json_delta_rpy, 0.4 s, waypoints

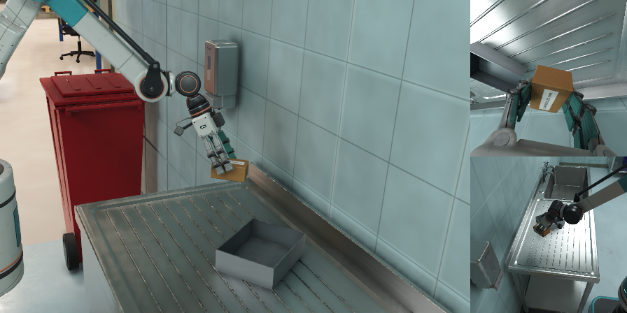R 711 -236 182, 37 -29 -88, 57 82 -3, 66. Camera 86 -1537 760, 42 83 -36, 90 -44 4

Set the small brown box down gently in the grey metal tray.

{"arm": {"position": {"x": -11.0, "y": -149.4, "z": -19.7}, "rotation": {"roll": -1.3, "pitch": -2.6, "yaw": -11.5}, "grip": 0.49}}
